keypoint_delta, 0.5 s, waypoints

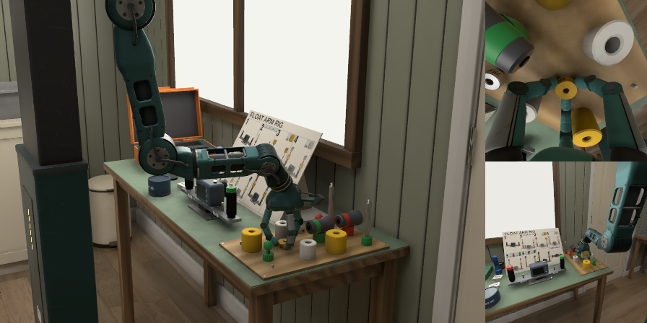R 111 620 1433, 2 100 -7, -72 -3 -69, 32, tips 0 -24 151, 21 12 151, -20 12 151. Base. Camera 635, 0 27 96, 100 0 0

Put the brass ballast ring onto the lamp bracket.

R498457509488499488511499507t500508497i490494496m508495497 B500500500
